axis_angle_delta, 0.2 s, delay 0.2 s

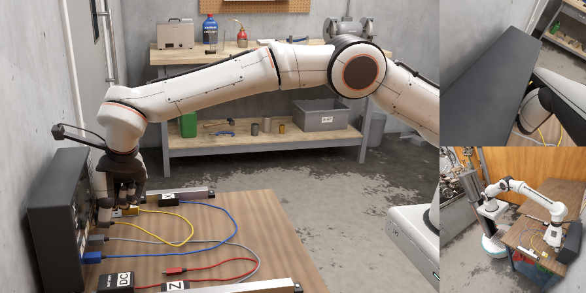R 848 -116 37, 21 30 -93, 3 -95 -30, 0, tips 21 53 154, 30 78 158, 9 64 89, -14 61 79, -31 59 72. Base. Camera 709 646 547, -14 -91 -40, -99 15 0

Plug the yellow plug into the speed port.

position: -0.1 0.2 0.0; rotation: -0.01 -0.49 0.87 0.6; thumb: 0.2 0.6 -0.3; index: 0.0 -0.6 -0.3; middle: 0.0 0.0 0.0; ring: 0.0 0.0 0.0; little: 0.1 0.0 0.1
base: 0.0 0.0 0.0
